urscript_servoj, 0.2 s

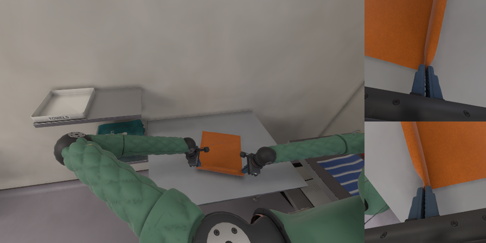R joints 68 49 -103 131 -133 67 16, 527 -101 87, 20 20 -96, 95 -27 14, 3. L joints 84 53 -117 121 74 -44 143, 599 158 88, 4 -37 -93, -95 27 -15, 4. Torso joints 830. Base. Camera 31 334 966, 73 -9 -67, -10 -99 2
servoj([1.1849, 0.8541, -1.7921, 2.2928, -2.3261, 1.1667, 0.2786]) # right
rq_move(247) # right
servoj([1.4649, 0.9256, -2.0392, 2.1082, 1.2907, -0.7593, 2.4955]) # left
rq_move(246) # left
set_torso([0.830])
set_base([0.000, 0.000, 0.0000])

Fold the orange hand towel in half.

servoj([1.1959, 0.8554, -1.7862, 2.2879, -2.2994, 1.1704, 0.2665]) # right
servoj([1.4738, 0.9204, -2.0345, 2.0997, 1.3232, -0.7714, 2.4795]) # left
rq_move(248) # left
set_base([0.000, 0.000, -0.0003])
